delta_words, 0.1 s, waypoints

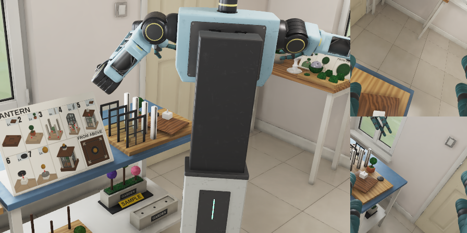R 511 433 1816, -94 12 33, 25 -43 87, 112, tips 19 -66 131, 19 66 131, -19 66 131, -19 -66 131. L 9 488 1847, 57 55 61, 82 -35 -44, 112, tips 19 66 131, 19 -66 131, -19 -66 131, -19 66 131. Base. Camera 879, 2 41 91, 100 -5 0

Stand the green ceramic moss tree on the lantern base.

R right 0 tipaway 0 L left 30 down 54 away 13 tipnear 14 ccw 9 tipleft 10 B500500500
